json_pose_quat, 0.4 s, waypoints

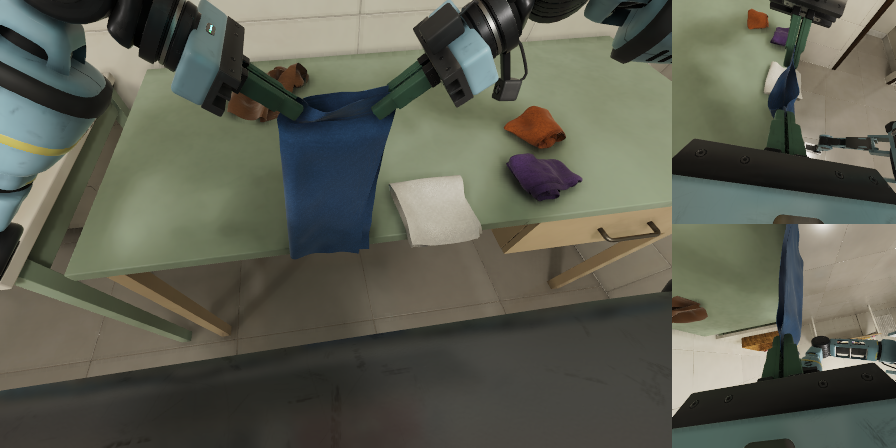R 501 -115 1055, 1 77 -63, -100 0 -2, 2. L 499 3 1068, -1 -75 -66, -100 0 1, 2. Base. Head -8 58. Camera 187 -10 1281, 52 -7 -85, -14 -99 0
{"right": {"position": [0.501, -0.115, 1.055], "rotation": [0.307, -0.642, 0.636, 0.297], "gripper": 0.002}, "left": {"position": [0.499, 0.003, 1.068], "rotation": [0.297, 0.645, -0.642, 0.290], "gripper": 0.002}, "base": [0.000, 0.000, 0.000], "head": [-0.140, 1.014]}

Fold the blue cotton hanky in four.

{"right": {"position": [0.542, -0.115, 1.037], "rotation": [0.310, -0.642, 0.635, 0.298], "gripper": 0.000}, "left": {"position": [0.539, 0.004, 1.049], "rotation": [0.289, 0.648, -0.644, 0.286], "gripper": 0.000}, "head": [-0.139, 1.012]}
